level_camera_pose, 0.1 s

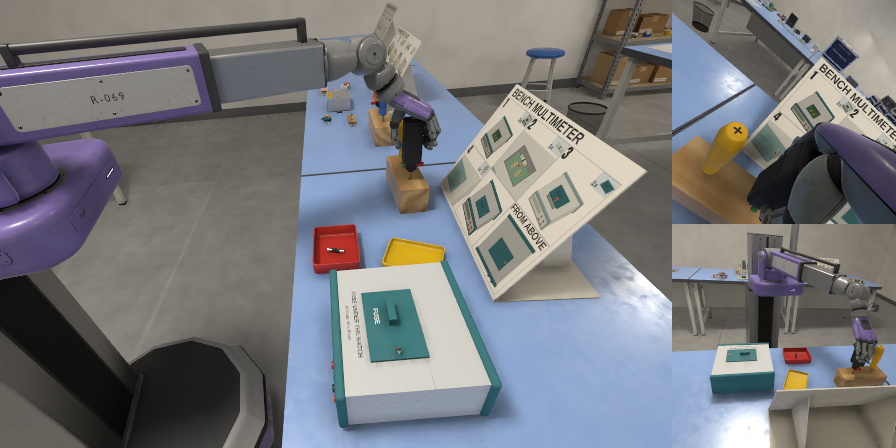R 159 350 761, 0 100 0, 100 0 4, 51, tips 16 14 122, 21 81 123, 4 80 123, -12 82 120, -28 87 105. Camera 517, -4 61 79, 100 7 0
R540588440500600500600500504051t500500500i500500500m500500500r500500500l500500500

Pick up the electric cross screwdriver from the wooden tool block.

R539587440500600500600500504045t500503500i500496500m500495500r500495500l500497501
